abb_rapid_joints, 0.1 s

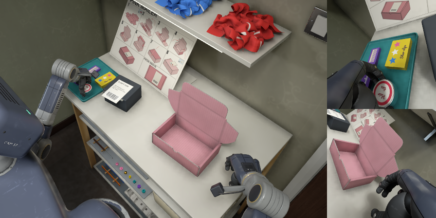R joints 81 73 -67 99 98 -71 -27, 477 -313 156, 15 14 -98, 76 62 20, 32, tips 15 23 124, 24 70 126, 6 70 125, -10 40 67, -22 39 59. L joints 43 28 -23 102 -1 -92 18, 488 410 20, 1 0 -100, -79 -61 -1, 50, tips 15 -12 124, 24 -77 125, 6 -77 125, -10 -40 62, -21 -39 56. Torso joints 463. Base. Camera 14 -400 925, 52 40 -76, 65 -76 4
T_ROB_R: MoveAbsJ [80.9,72.5,-66.7,98.5,97.9,-71.5,-27.4], vmax, fine, tool0;
T_ROB_R: g_MoveTo 31.8;
T_ROB_R: Set_thumb [15.4,23.2,124.3];
T_ROB_R: Set_index [23.6,70.1,125.5];
T_ROB_R: Set_middle [6.3,69.9,125.0];
T_ROB_R: Set_ring [-10.1,40.4,66.7];
T_ROB_R: Set_little [-21.6,39.4,59.2];
T_ROB_L: MoveAbsJ [42.9,27.7,-22.6,102.1,-0.6,-91.8,18.0], vmax, fine, tool0;
T_ROB_L: g_MoveTo 50.2;
T_ROB_L: Set_thumb [15.1,-11.6,124.2];
T_ROB_L: Set_index [23.9,-77.0,125.1];
T_ROB_L: Set_middle [6.1,-76.5,124.8];
T_ROB_L: Set_ring [-9.9,-40.2,61.8];
T_ROB_L: Set_little [-20.7,-39.3,55.6];
Set_torso [463.2];
Set_base [0.0,0.0,0.0];

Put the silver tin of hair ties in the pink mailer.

T_ROB_R: g_MoveTo 31.7;
T_ROB_R: Set_thumb [15.3,23.4,124.3];
T_ROB_R: Set_middle [6.9,69.4,125.1];
T_ROB_R: Set_ring [-10.2,40.2,67.2];
T_ROB_R: Set_little [-21.5,39.4,59.3];
T_ROB_L: MoveAbsJ [42.7,28.2,-22.5,102.1,-0.5,-92.3,18.1], vmax, fine, tool0;
T_ROB_L: g_MoveTo 35.6;
T_ROB_L: Set_thumb [15.8,-22.6,123.4];
T_ROB_L: Set_index [22.9,-70.4,124.1];
T_ROB_L: Set_middle [6.1,-69.9,123.0];
T_ROB_L: Set_ring [-9.9,-40.2,58.9];
T_ROB_L: Set_little [-20.4,-39.2,54.4];
Set_base [0.0,-0.1,0.0];
